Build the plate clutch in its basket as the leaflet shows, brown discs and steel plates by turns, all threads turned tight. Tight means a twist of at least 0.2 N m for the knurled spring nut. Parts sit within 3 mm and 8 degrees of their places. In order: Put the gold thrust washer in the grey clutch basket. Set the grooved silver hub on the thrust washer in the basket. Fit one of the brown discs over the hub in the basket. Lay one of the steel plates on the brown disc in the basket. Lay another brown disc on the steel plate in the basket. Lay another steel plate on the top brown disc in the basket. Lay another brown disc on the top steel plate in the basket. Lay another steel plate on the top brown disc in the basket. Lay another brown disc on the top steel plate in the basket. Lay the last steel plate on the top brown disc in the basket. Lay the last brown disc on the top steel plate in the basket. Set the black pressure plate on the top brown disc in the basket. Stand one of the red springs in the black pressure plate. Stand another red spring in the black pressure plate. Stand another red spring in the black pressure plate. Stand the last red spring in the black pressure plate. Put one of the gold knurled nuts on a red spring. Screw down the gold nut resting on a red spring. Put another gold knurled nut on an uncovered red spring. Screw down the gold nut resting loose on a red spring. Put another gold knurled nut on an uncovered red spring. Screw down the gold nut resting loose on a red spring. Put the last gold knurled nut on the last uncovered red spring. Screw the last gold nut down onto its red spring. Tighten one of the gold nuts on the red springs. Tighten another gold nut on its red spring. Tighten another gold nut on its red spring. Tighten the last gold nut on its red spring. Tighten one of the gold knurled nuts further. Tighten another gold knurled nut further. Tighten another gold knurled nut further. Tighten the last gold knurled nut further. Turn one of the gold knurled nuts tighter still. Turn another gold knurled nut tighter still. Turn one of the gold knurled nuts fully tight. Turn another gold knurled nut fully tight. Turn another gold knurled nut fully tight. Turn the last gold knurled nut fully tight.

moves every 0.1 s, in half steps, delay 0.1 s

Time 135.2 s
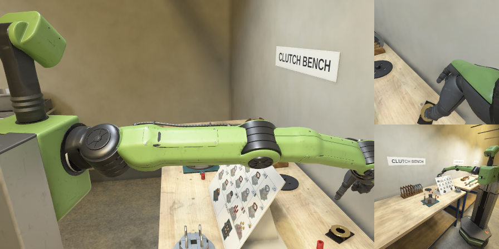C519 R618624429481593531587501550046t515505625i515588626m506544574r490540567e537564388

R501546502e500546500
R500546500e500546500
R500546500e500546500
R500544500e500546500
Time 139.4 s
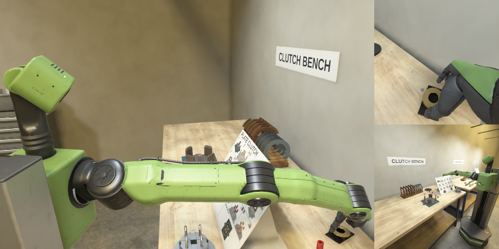C519 R618653430486594532590499544046t515505625i515588626m506544574r490540567e537586387

R496520501500508500500
R496526499498510499500i500497500
R498522499498508499500t500502500
R500514500t500498500i500501500
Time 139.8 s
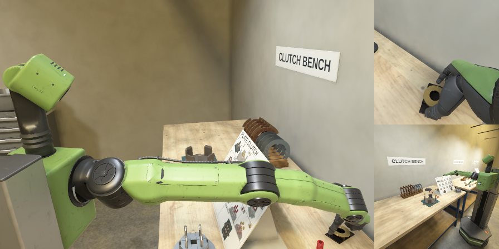C519 R618657430487594532592499540043t515507625i515586626m506544574r490540567e537586386

Rt500509499i500490499m500500499r500500498
Rt500501500i500499500m501500500r500500499
Rt500511499i500489499m500500499r500500499
Rt500498500i500504500m500500501r500500501
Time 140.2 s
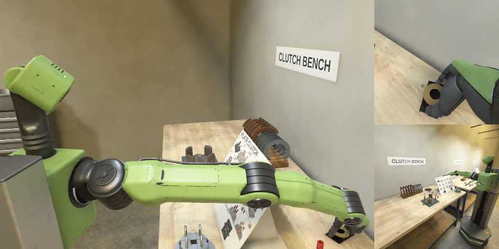C519 R618659430488594532592499538036t515511625i515580625m506544574r490540565e537586386

hold
R500498500t500496500i500506500
Rt500498500i500502500
hold
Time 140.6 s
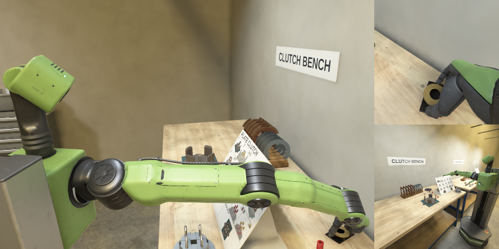C519 R618658430488594532592499538039t515510625i515584625m506544575r490540566e537586386

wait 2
Rt500505500i500495500
hold
Ri500495500
Rt500503500i500495500
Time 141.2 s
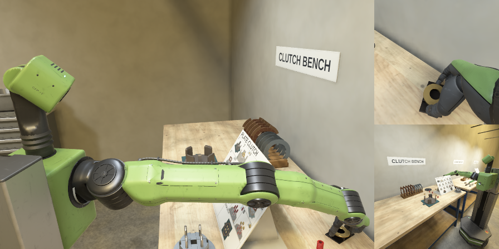C519 R618658430488594532592499538034t515513625i515580625m506544575r490540566e537586386

Rt500504500m500500499
Rt501512499i501488499m500500497r500500497
Rt502520497i502481497
Rt502521496i502480496m500500497r500500497
Rt501523495i502477495m500500497r500500497
Rt501523496m500500497r500500497
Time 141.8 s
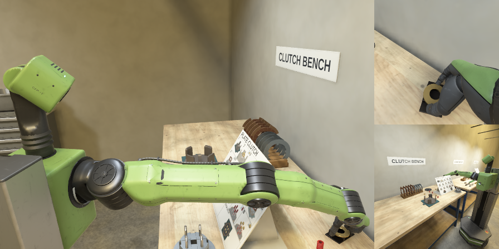C519 R618658430488594532592499538031t515515624i515578626m506544572r490540563e537586386

Rm500500497r500500497
Rm500500497r500501497
hold
R500488500500496500500t501520496i502480496m500500497r500501497
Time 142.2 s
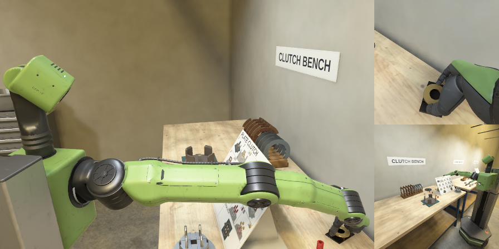C519 R618658430488594532592499538031t515514624i515578625m506544568r490541559e537586386

R500468500500490500500t501520497m500500497r500501498
R499448504502482501500t501519497
R494436506504478501500i502481497m500501498r500501499
R484426516505474504500
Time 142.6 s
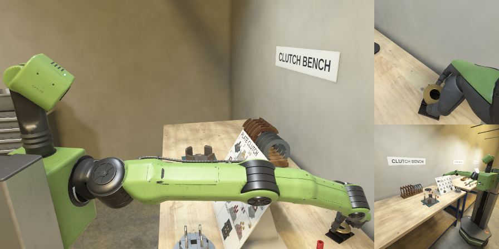C519 R618653430486594531590499544032t515514624i515578625m506544564r490542557e537585387

R471414531506468508500
R459408544505466510500
R453410550505466510500
R447414555508466509500
